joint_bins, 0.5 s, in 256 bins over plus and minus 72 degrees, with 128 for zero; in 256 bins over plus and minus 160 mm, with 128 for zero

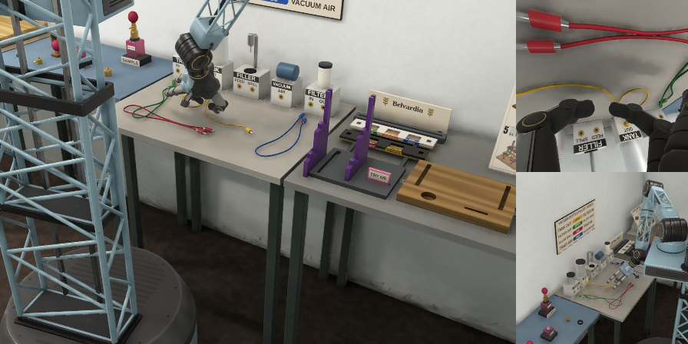R joints 68 76 16 134 -27 -42 -119, 427 -204 45, 55 11 -83, 16 96 23, 21, tips 0 -23 158, 30 125 157, 0 21 160, -30 125 157. Torso joints 728. Camera -1152 -865 830, 82 25 -52, 31 -95 3

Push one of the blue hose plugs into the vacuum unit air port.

144 125 130 120 104 127 130 34 128 128 128 128 128 128 128 128 128 128 128 128 128
